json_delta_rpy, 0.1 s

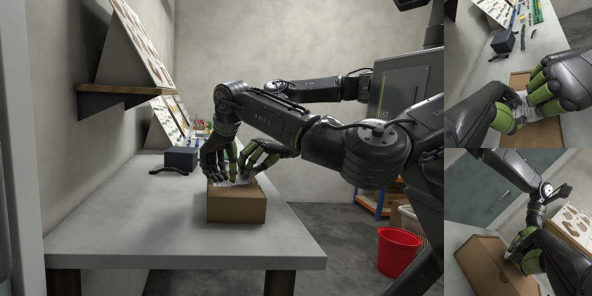R 472 -17 943, 66 19 -73, 63 39 67, 0, tips 15 44 123, 22 52 125, 4 53 124, -12 50 121, -28 51 109. L 523 -9 935, -23 7 -97, -46 87 18, 23, tips 15 -28 124, 21 -67 125, 4 -65 125, -12 -66 121, -27 -69 109. Base. Camera 592 681 1144, -7 -98 -19, -100 6 5

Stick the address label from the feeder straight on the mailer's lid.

{"right": {"position": {"x": -0.3, "y": 1.3, "z": -0.4}, "rotation": {"roll": 0.0, "pitch": 0.0, "yaw": -0.8}, "thumb": {"thumb_x": 0.5, "thumb_y": 1.0, "thumb_z": -1.0}, "middle": {"middle_x": 0.1, "middle_y": -0.8, "middle_z": -1.0}}, "left": {"grip": 0.26}}
